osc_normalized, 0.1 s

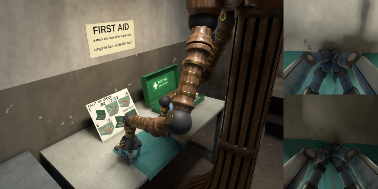R 368 58 820, -2 -7 -100, -55 84 -5, 0, tips 0 -8 179, 9 1 181, 3 12 178, -11 -1 179. L 423 414 819, 1 7 -100, 80 60 5, 1, tips 0 11 180, 10 0 180, 1 -10 179, -11 2 179. Base. Camera -231 1122 1678, 56 -73 -40, -81 -59 -5

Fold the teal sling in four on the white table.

[0.000, -0.002, 0.020, 0.005, 0.000, 0.007, 1.00, 0.000, 0.000, 0.000, 0.000, 0.000, 0.000, 0.000, 0.000, 0.000, 0.000, 0.000, 0.000, 0.000, 0.002, 0.020, 0.000, 0.000, 0.000, 1.00, 0.000, 0.000, 0.000, 0.000, 0.000, 0.000, 0.000, 0.000, 0.000, 0.000, 0.000, 0.000, 0.000, 0.000, 0.000]
